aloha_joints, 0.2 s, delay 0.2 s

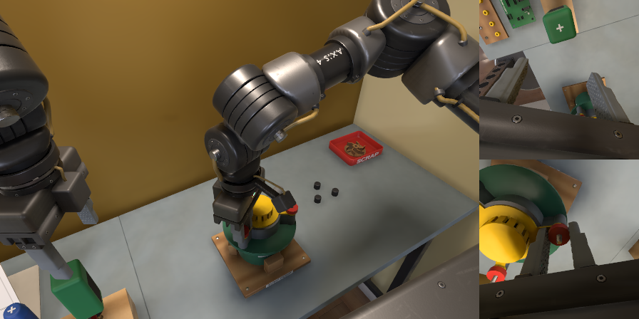R joints 119 -14 -98 94 -72 27 159, 400 99 958, 0 0 -100, -65 76 0, 25. L joints 157 45 -129 123 -80 44 40, 385 345 1094, 0 0 -100, 90 -43 0, 74. Torso joints 627. Camera 70 231 1432, 71 -29 -65, -41 -91 -4
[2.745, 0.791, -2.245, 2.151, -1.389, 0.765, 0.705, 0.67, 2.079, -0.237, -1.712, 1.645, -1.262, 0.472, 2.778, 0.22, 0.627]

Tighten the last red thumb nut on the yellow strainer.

[2.746, 0.791, -2.246, 2.150, -1.390, 0.766, 0.703, 0.67, 2.120, -0.242, -1.762, 1.656, -1.189, 0.503, 2.269, 0.36, 0.627]
